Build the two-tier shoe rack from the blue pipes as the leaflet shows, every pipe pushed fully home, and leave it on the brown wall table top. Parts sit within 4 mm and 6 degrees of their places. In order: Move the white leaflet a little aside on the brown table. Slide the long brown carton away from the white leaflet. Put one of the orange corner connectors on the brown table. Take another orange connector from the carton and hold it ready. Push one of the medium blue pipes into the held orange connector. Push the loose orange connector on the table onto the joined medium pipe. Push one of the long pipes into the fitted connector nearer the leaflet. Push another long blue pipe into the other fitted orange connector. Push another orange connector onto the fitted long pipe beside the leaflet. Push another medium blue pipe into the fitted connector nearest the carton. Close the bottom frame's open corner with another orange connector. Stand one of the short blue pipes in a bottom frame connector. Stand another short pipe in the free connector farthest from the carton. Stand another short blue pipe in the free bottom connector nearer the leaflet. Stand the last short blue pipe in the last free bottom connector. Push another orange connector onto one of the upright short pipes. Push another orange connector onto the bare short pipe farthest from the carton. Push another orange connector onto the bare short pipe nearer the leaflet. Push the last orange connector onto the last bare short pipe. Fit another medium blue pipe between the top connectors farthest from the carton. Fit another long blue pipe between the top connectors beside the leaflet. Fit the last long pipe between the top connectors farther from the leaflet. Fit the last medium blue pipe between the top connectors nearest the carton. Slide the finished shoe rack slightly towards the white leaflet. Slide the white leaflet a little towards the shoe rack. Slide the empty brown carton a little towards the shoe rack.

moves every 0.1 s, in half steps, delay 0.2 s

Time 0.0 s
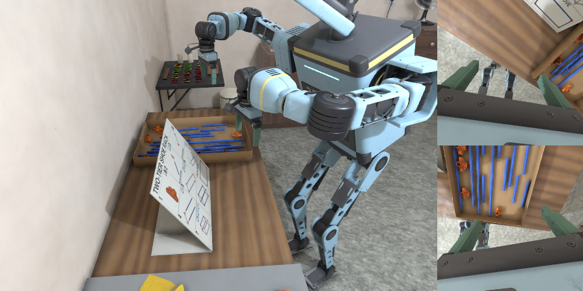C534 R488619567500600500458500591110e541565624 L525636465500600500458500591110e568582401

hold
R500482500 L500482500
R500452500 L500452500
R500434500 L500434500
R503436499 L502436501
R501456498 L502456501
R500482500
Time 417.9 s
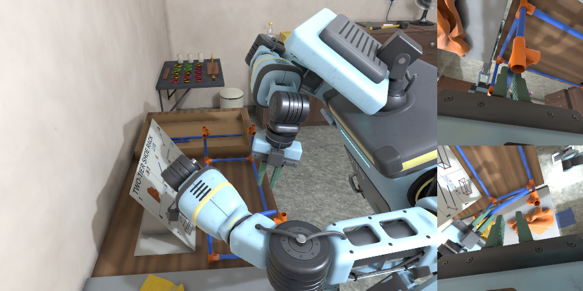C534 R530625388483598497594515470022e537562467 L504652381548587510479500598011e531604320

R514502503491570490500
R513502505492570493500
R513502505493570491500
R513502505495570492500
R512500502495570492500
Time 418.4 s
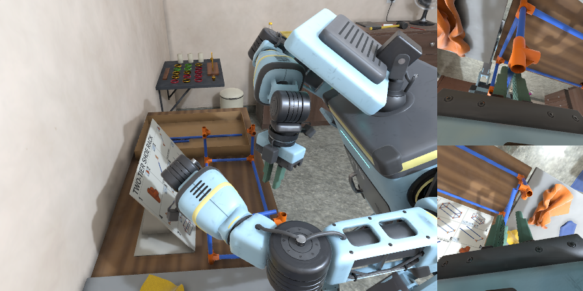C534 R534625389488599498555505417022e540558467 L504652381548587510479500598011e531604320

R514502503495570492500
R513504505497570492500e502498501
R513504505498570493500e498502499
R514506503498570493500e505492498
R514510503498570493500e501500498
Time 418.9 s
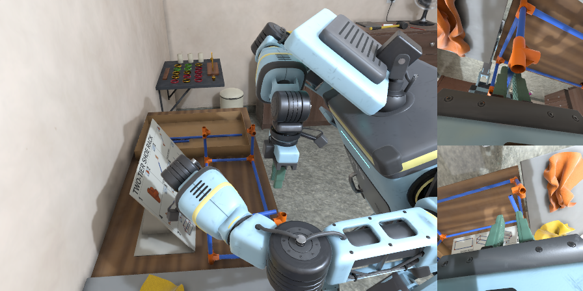C534 R537626390494600499498499400022e541556467 L504652381548587510479500598011e531605320

R513518505498568493500e493512502
R509536504500550494500e490514498
R504552501501528496500e488516491
R502556501501512498500
R500552500500504500500
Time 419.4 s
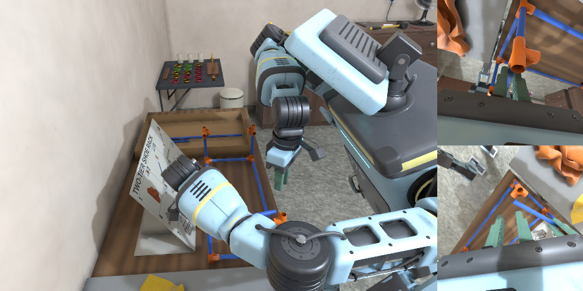C534 R541632391500600500439500421022e539558466 L504652381547587510479500598011e531604320

R500530500
hold
R500500500
hold
R500500496
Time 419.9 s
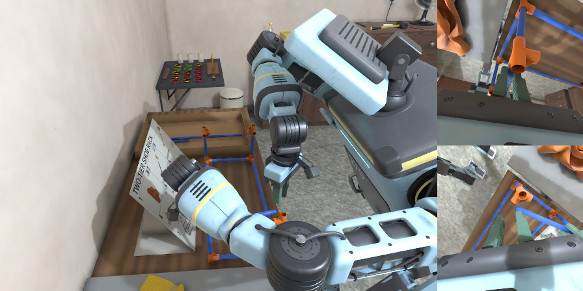C534 R541641391500600500436500423022e538561465 L504652381547587510479500598011e531605320

R502504477
R506506457
R507506449
R505504455
R504504474
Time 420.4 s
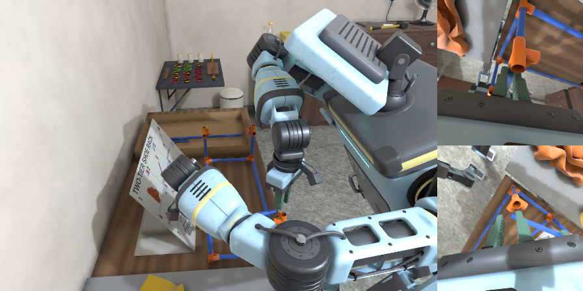C534 R542642384500600500436500423022e537562457 L504652381548587510479500598011e531605320

hold
R500500500
hold
hold
hold
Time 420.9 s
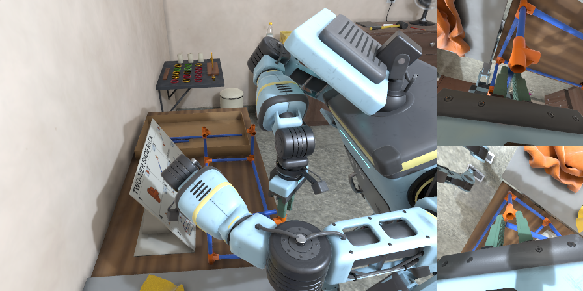C534 R542642380500600500436500423022e537562454 L504652381547587510479500598011e531605320

R502512501500504500500
R502524501501506498500
R502526501
R500522500
R500512500
hold
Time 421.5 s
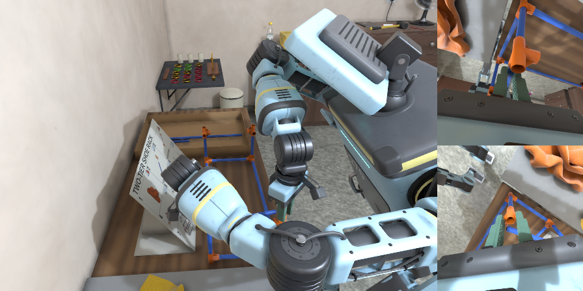C534 R543647380501600500434501425022e536565452 L504652381548587510479500598011e531605320

hold
R500500500500500500478
hold
hold
hold
hold
